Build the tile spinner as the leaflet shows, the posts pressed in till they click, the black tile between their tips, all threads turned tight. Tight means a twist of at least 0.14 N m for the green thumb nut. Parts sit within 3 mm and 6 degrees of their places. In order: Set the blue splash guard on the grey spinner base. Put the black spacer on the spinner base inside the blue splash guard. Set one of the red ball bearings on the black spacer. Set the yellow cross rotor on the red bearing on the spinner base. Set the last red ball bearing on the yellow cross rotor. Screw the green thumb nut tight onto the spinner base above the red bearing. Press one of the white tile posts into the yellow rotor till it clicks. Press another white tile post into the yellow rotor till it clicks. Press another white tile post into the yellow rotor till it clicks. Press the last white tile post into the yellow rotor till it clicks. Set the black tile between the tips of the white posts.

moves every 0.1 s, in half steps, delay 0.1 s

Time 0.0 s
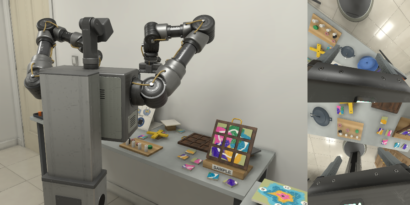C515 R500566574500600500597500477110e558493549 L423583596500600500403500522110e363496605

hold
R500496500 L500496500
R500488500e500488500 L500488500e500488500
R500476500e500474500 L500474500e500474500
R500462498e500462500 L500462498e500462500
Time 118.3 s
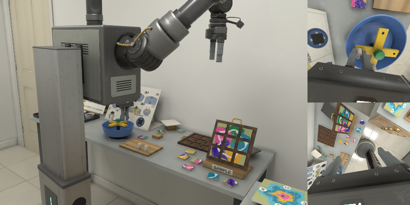C515 R566524516500600500501500400110e565451453 L458632649497600496430495429018e413524652

L498526498496500502500
hold
hold
L496512500502500498500
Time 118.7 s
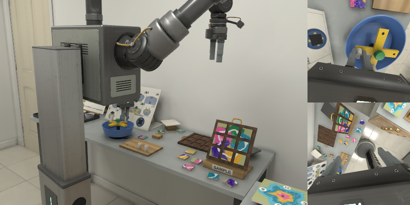C515 R566524515500600500501500400110e565451453 L459632649495600494430493429018e414525652

L496502500504500496500
L496498500508500494500
L496494500510500494500
L498492500
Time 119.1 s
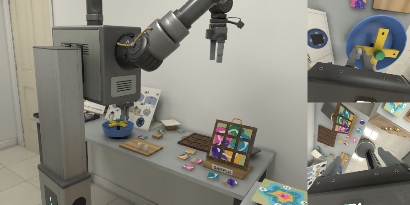C515 R566524516500600500501500400110e565451453 L459632649498600497430496429018e412524652

L498492500
L498494500500500500500
hold
hold
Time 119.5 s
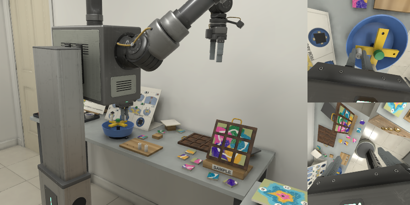C515 R566524516500600500501500400110e565451453 L458631648500600500430501429018e410524652

hold
L500496500500500500517
hold
hold
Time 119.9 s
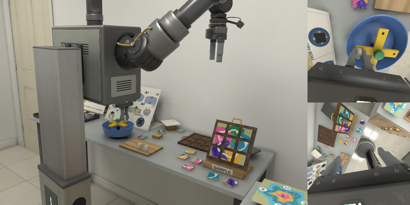C515 R566524516500600500501500400110e565451453 L458631649501600501430501428024e409524652

hold
L500498500
L500482500
L500464496
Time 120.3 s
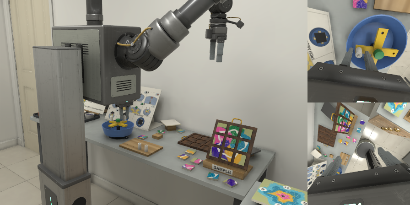C515 R566524516500600500501500400110e565451453 L458630649500600500430500429035e409524652

L504448486
L510442472
L525454444e528470500
L537478419
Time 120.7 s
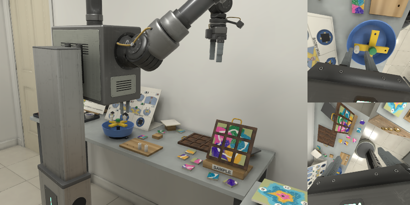C515 R566524516500600500501500400110e565451453 L460619644501600500430501429035e408518653

L542498403
L544508397
L544518395
L542526397
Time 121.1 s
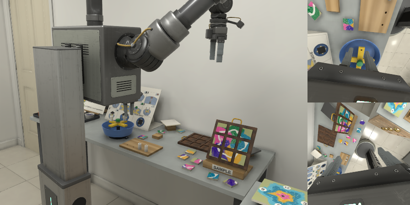C515 R566524516500600500501500400110e564451453 L469619624501600500430501429035e421518651

L540534401
L540540401
L540544403e591544452
L540546405
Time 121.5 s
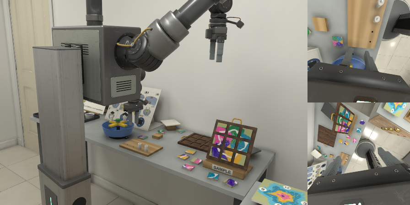C515 R566524516500600500501500400110e564451453 L477626603500600500430500429035e440526645

L538544409
L535542413
L527532434
L519524454
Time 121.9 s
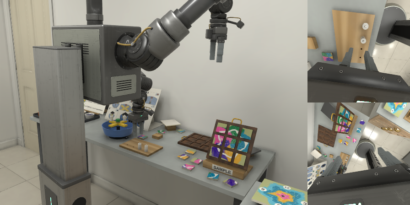C515 R566524516500600500501500400110e565450453 L485636585500600500430500429035e456536633

L510512478
hold
hold
hold
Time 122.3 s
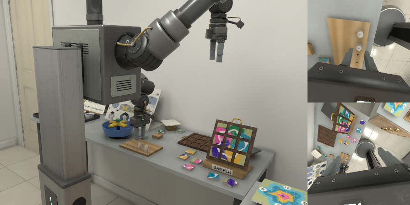C515 R566524516500600500501500400110e565450453 L487638581500600500430500429035e461540628

L500500500
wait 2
L498516500
L498534500
L498546500
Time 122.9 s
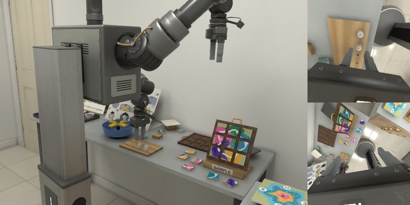C515 R566524516500600500501500400110e565450453 L487639581500600500430500429035e461540628

L500548500
L500542500
L500528500
L500512500
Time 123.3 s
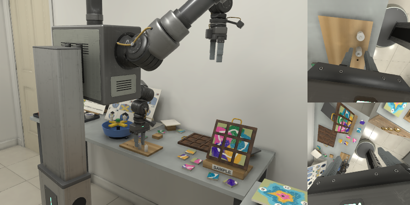C515 R566524516500600500501500400110e565450453 L486648581500600500430500429035e460547626

L500504500500500500500
hold
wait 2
L500498500500500500465
hold
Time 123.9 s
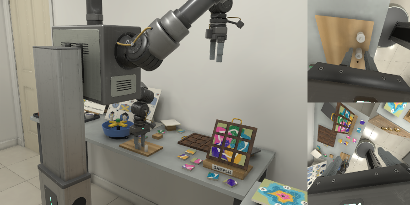C515 R566524516500600500501500400110e565450453 L486650581500600500430500429035e459549626

hold
hold
hold
hold
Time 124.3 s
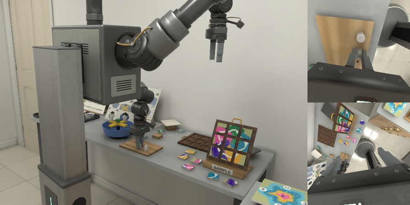C515 R566524516500600500501500400110e565450453 L486650581500600500430500429018e459548626

L500492500
L500480500
L500460500
L500442500
L500440500
